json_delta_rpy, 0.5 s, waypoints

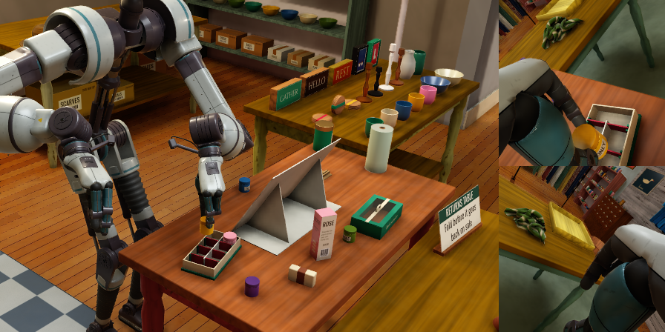R 614 -608 253, 27 -21 -94, 88 -35 33, 30, tips 21 23 153, 22 93 155, 8 54 93. L 648 -253 127, 3 -4 -100, -83 56 -5, 19, tips 22 -30 153, 23 -83 155, 9 -55 79. Base. Camera 1599 -1420 1039, -52 73 -44, 80 60 6

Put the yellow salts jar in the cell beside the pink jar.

{"right": {"position": {"x": 0.0, "y": -0.1, "z": -0.1}, "thumb": {"thumb_x": -0.2, "thumb_y": -0.7, "thumb_z": 0.1}, "index": {"index_x": -0.1, "index_y": 0.2, "index_z": 0.0}, "middle": {"middle_x": 0.4, "middle_y": 0.0, "middle_z": 0.0}}, "left": {"position": {"x": 38.7, "y": 23.4, "z": -19.9}, "rotation": {"roll": 1.4, "pitch": 0.1, "yaw": 17.1}, "grip": 0.03, "thumb": {"thumb_x": 1.3, "thumb_y": -10.8, "thumb_z": -2.0}, "index": {"index_x": 1.3, "index_y": 10.4, "index_z": -2.2}, "middle": {"middle_x": 0.0, "middle_y": -0.1, "middle_z": 0.0}}, "base": {"forward": -0.2, "left": 0.2, "turn_left": 0.0}}
